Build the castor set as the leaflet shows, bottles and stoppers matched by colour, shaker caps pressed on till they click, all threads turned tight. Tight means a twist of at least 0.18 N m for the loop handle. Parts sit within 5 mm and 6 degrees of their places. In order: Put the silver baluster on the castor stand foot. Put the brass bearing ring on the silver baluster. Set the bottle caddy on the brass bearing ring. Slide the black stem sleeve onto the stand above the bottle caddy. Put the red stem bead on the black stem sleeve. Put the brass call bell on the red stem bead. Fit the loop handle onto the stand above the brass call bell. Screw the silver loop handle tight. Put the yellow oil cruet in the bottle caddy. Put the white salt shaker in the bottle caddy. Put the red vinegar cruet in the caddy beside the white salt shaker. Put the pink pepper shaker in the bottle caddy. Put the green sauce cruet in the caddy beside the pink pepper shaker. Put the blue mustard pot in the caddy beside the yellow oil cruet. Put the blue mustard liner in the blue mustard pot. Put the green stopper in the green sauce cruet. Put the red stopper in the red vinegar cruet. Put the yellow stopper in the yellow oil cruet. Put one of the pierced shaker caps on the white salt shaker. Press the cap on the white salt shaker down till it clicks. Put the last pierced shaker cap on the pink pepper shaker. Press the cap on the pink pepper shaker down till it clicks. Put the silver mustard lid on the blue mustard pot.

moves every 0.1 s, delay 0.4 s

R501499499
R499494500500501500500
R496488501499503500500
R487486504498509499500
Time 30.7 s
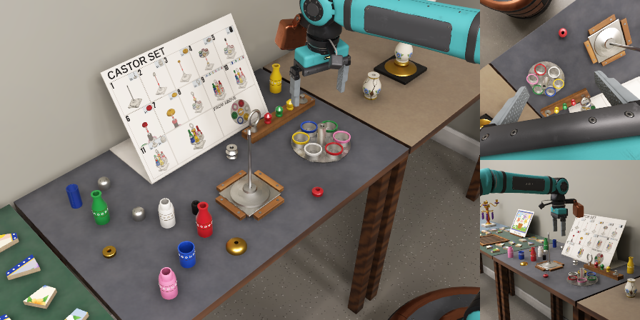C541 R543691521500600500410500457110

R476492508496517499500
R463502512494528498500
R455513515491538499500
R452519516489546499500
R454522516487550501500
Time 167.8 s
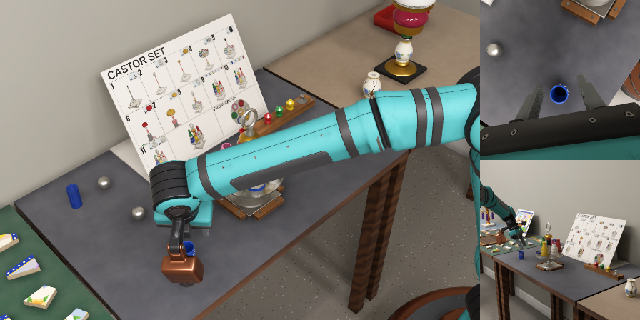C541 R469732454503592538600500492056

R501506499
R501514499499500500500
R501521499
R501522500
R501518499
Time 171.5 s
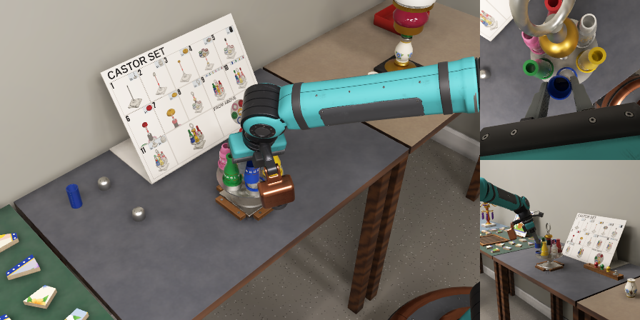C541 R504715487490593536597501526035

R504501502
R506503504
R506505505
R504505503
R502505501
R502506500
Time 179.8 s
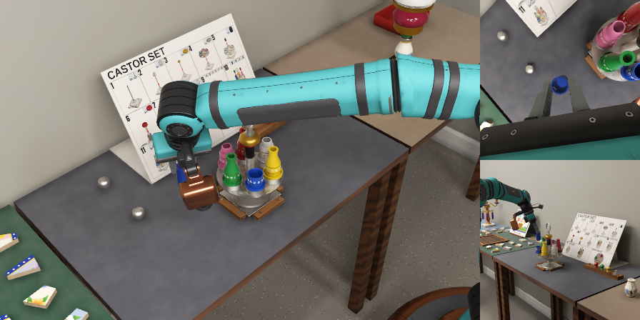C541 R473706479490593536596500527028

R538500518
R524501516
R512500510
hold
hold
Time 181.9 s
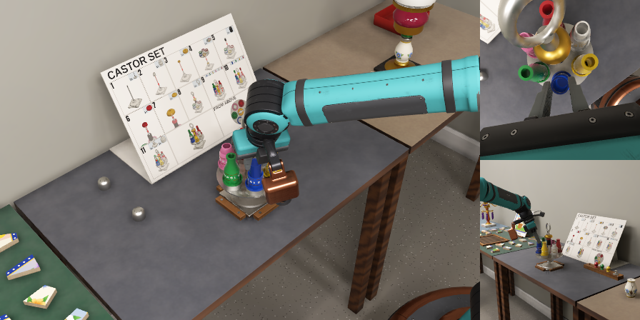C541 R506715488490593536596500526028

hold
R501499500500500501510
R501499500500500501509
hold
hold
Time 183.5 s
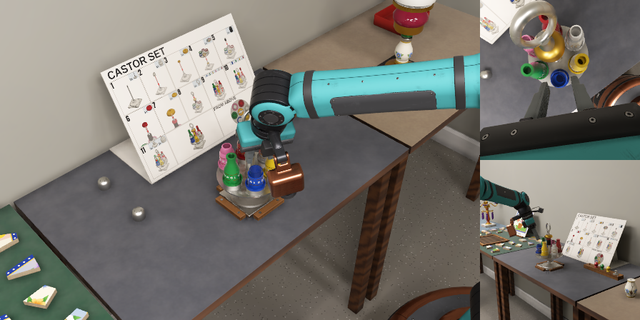C541 R510704487489593536596501526037

R516513573501503500500
R512518574501507500500
R509521575501511500500
R506523575501514500500
R505525575501517500500
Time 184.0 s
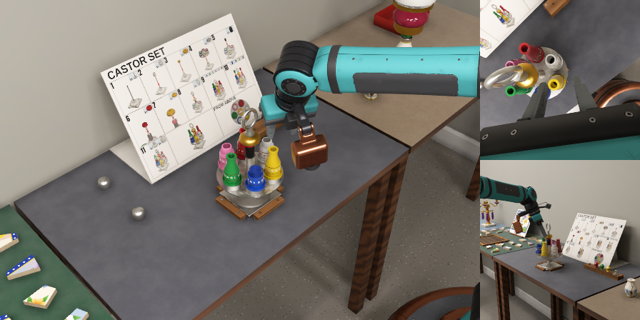C541 R522701506490593535597501526042

R503528574501519500500
R502530573501520500500
R501532572501519500500
R501533571501518500500
R500533565500516500500
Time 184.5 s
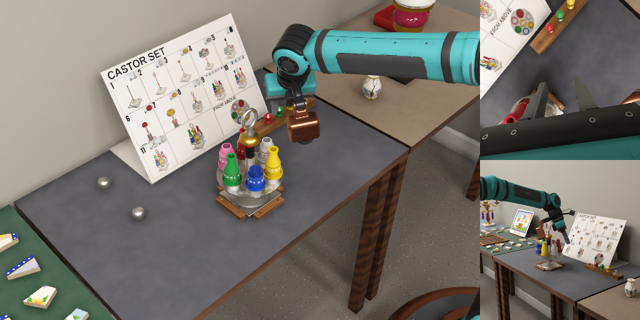C541 R525710538496593537600500509042

R500532556501513500500
R500528542501510500500
R500523527501506500500
R500515515
R500508506500501500500
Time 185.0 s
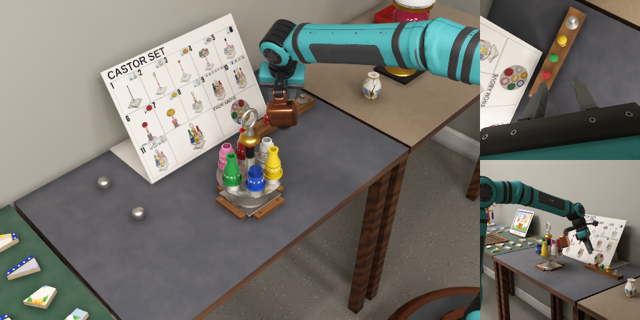C541 R525725568506593536598500482042

hold
hold
hold
R500505499
R500513499
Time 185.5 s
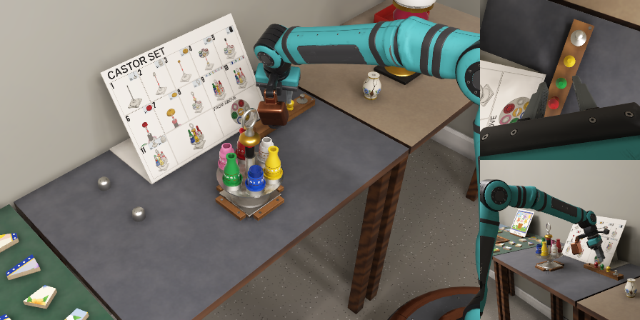C541 R525733577509593536597500475042

R500520499
R501521499
R501517499
R501513499
hold
R501502500501500500460
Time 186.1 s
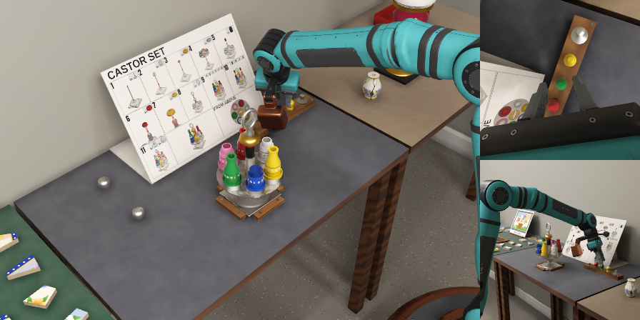C541 R525738577509593536597500475042

R501499500501500500460
R501498499500500500464
hold
R501497499
R501491500
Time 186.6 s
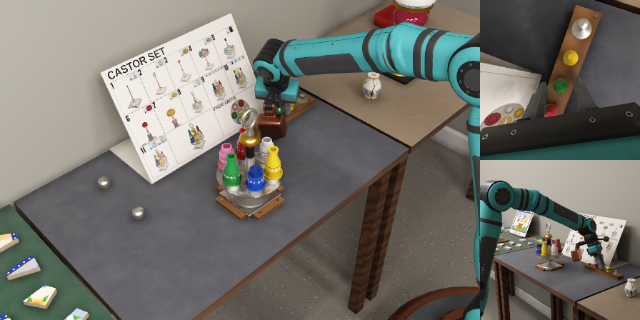C541 R525742577510593536597500475025

R501484500
R501477499
R500473497
R496467491
R490461484
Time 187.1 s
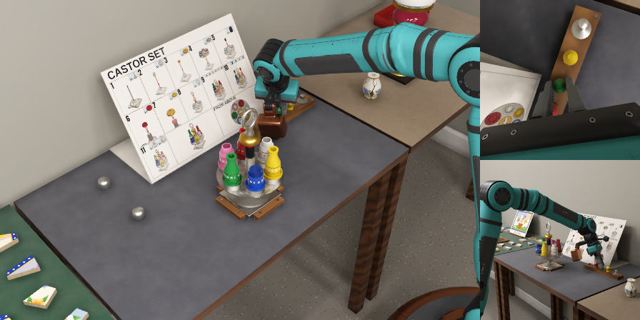C541 R525741577510593536597500475020

R480453473
R472450465
R463451458
R459455454
R456459452
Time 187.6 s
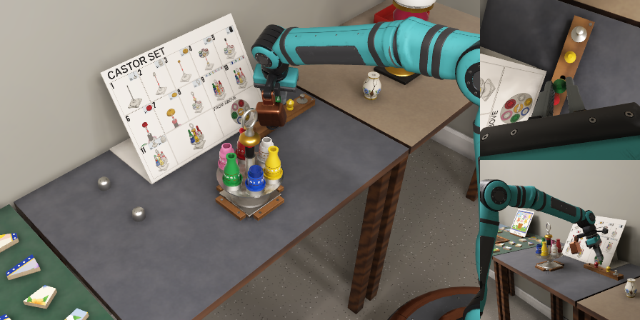C541 R523728574510593536597500475020

R455463450
R454467448500500501500
R455471445
R456474442
R459477440
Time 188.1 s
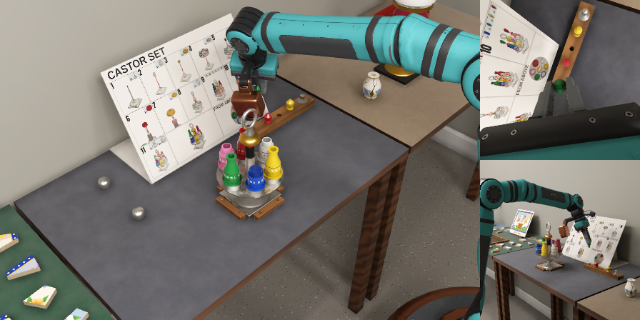C541 R506709555510593536597500475020

R463481437
R469485433
R480489430
R493494429
R511501433
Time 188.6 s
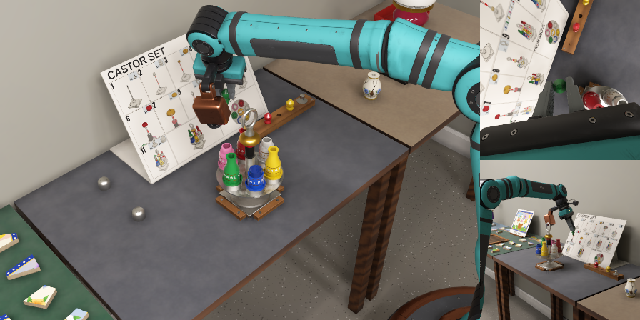C541 R484697529509593537597500474020

R526507439
R536510450
R540511462
R534509475
R525507485
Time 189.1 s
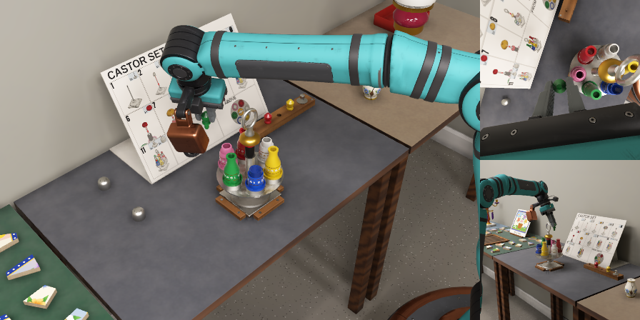C541 R480695502509592537597500475020

R514503492
R507501496
hold
hold
hold
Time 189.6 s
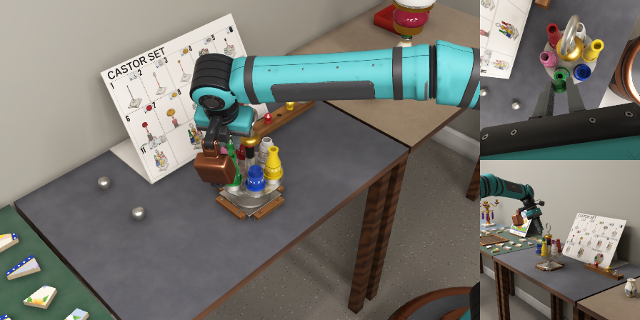C541 R494699488509593536597501475020

R498499507
R495500513
R494502515
R496504510
R498505505
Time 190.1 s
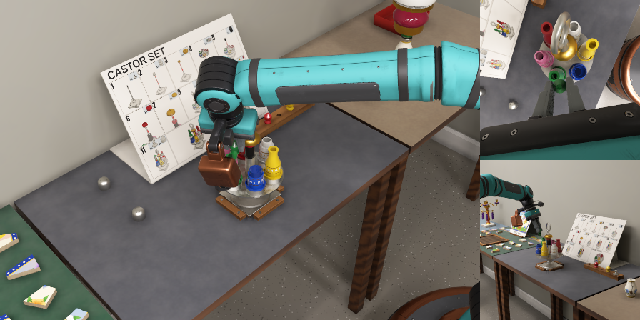C541 R495699488509593536597500475020

R500506501
R500506500
R501507499
R501508499
R502509500
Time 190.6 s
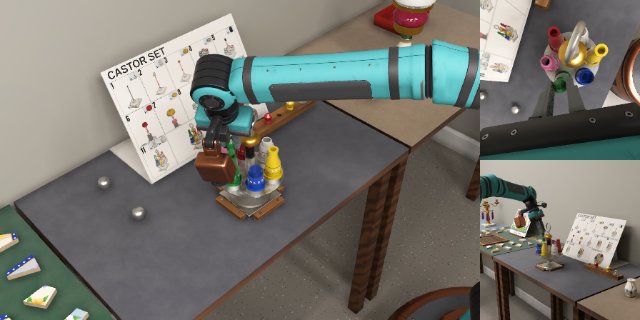C541 R493702493509593536597500475020

R502509500
R501510500
R501510501
R501510501
hold
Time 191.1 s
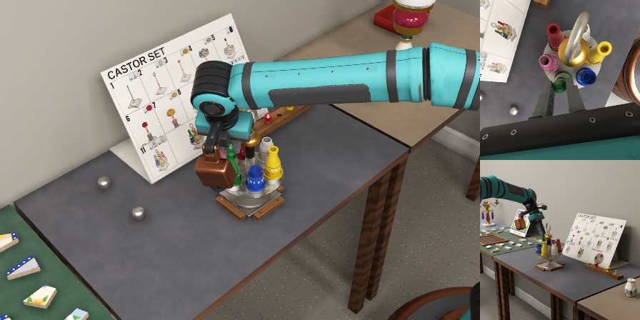C541 R493705492509593537597501474020

hold
R501502500
R501499499500500500510
R501498499
hold
hold
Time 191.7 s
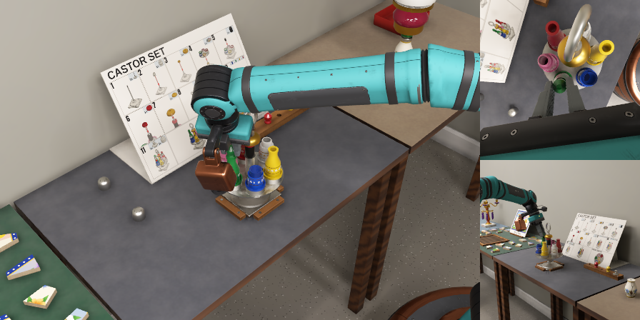C541 R493707493510593537597500474024

R502496500
R501488500
R501478500
R498470499500501500500
R495468500500502500500
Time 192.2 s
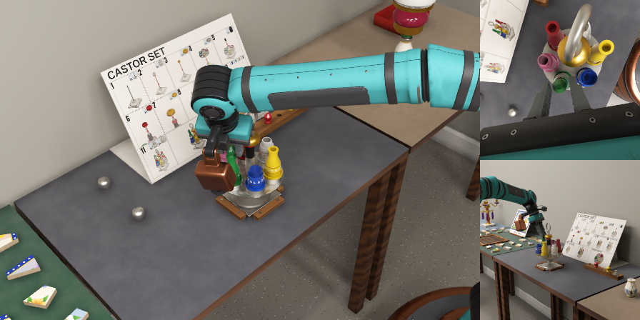C541 R493706492509593537597500474030

R486467504500505500500
R479467511500508500500
R478473521500511500500
R484482533500513500512
R497497546500516500500
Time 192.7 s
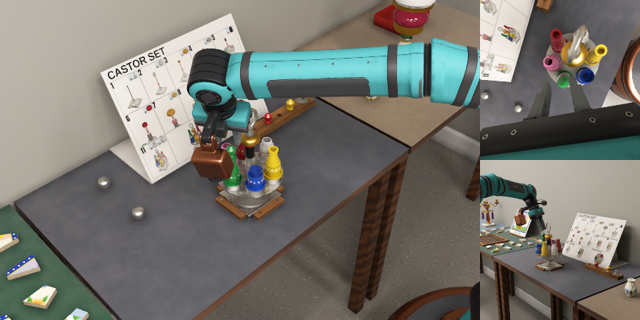C541 R491695493510593536596500472030

R508510557500520500500
R518522562500524500500
R524529563501526500500
R528533561501526500500
R530536559501524500500
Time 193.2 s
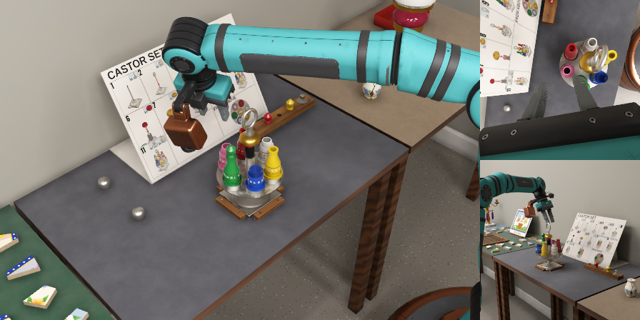C541 R485690508518593533588500453042

R531536556501521500500
R531538554500517500500
R531537552500511500500
R532538552
R532540551
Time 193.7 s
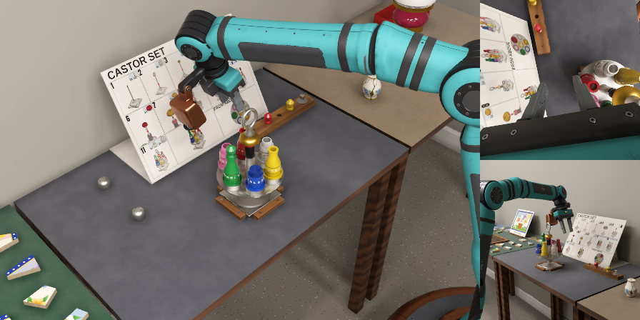C541 R496705534528593524565500424042

R532540551
R529537546
R524531539
R517523528
R512515519
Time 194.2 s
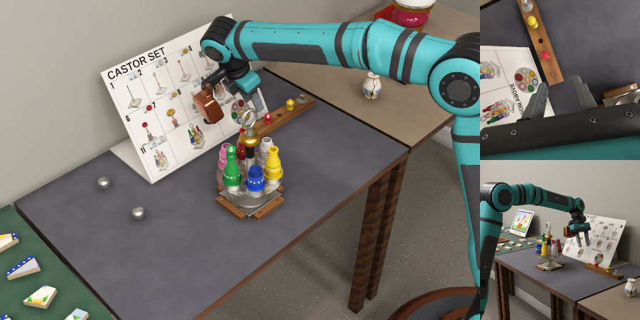C541 R510722557531593521557499418042

R507507510
hold
hold
hold
R500506499
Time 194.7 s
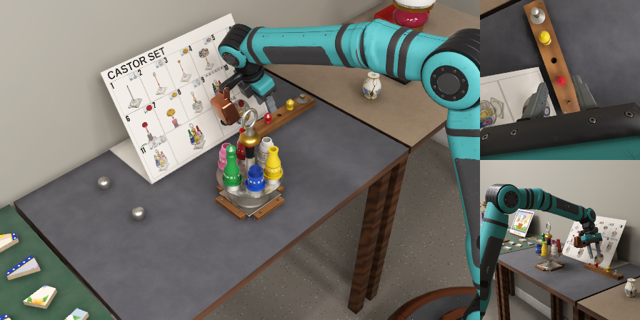C541 R517733569531593521557500418042

R500514499
R500521500
R501521500
R501517500
R501512499
R501506499
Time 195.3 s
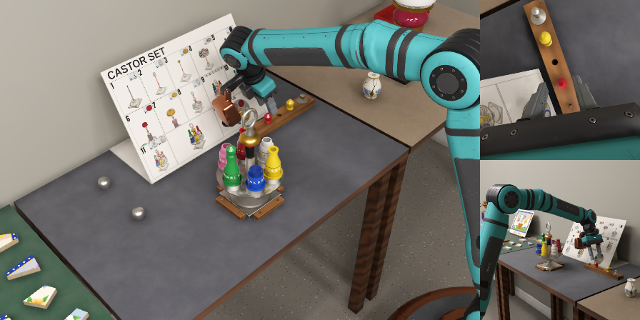C541 R517736569531593521558500418042

R501502500501500501460
R501499500501500501460
R501498500500500500468
hold
R501497500
